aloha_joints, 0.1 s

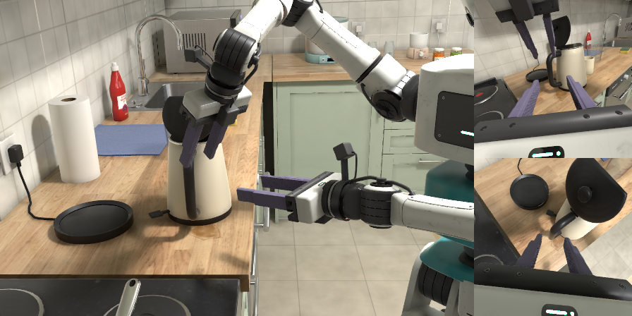R joints -28 137 29 99 -77 92 -60, 445 -445 203, 1 -50 -87, -100 -2 0, 51. L joints 85 2 -101 93 -17 -11 -77, 406 -317 159, 15 -98 -14, -99 -15 0, 64. Torso joints 369. Camera 1014 346 572, -60 -71 -36, -75 66 -4
[1.484, 0.031, -1.756, 1.619, -0.292, -0.183, -1.348, 0.50, -0.494, 2.397, 0.512, 1.732, -1.340, 1.603, -1.045, 0.40, 0.369]

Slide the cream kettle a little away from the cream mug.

[1.485, 0.030, -1.757, 1.619, -0.292, -0.183, -1.348, 0.50, -0.496, 2.390, 0.506, 1.738, -1.348, 1.595, -1.044, 0.40, 0.369]
